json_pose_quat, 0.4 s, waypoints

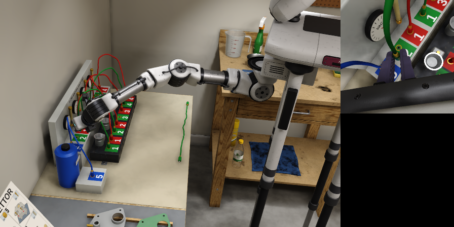R 889 377 163, 58 -34 -74, -50 -86 1, 12. Base. Camera 166 1473 1087, 25 -80 -55, -94 -33 5
{"arm": {"position": [0.889, 0.377, 0.163], "rotation": [0.098, 0.901, -0.241, 0.346], "gripper": 0.012}, "base": [0.000, 0.000, 0.000]}

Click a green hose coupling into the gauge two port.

{"arm": {"position": [0.920, 0.359, 0.124], "rotation": [0.096, 0.900, -0.243, 0.350], "gripper": 0.000}}
